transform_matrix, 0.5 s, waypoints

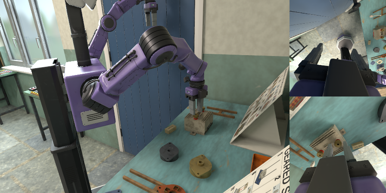R 506 -214 115, 0 0 -100, -98 -18 0, 36. L 509 300 503, 0 0 -100, 0 -100 0, 94. Base. Camera 25 -925 543, 29 88 -37, 94 -34 -8
right matrix: 0.184 -0.983 -0.002 0.506 -0.983 -0.184 0.001 -0.214 -0.001 0.001 -1.000 0.115; gripper: 0.036
left matrix: 1.000 -0.001 0.001 0.509 -0.001 -1.000 0.000 0.300 0.001 0.000 -1.000 0.503; gripper: 0.094
base: 0.000 0.000 0.000

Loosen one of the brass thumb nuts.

right matrix: -0.059 -0.998 -0.001 0.506 -0.998 0.059 0.002 -0.214 -0.002 0.001 -1.000 0.095; gripper: 0.037
left matrix: 1.000 0.000 0.001 0.508 0.000 -1.000 0.001 0.300 0.001 -0.001 -1.000 0.502
base: 0.001 0.000 0.000
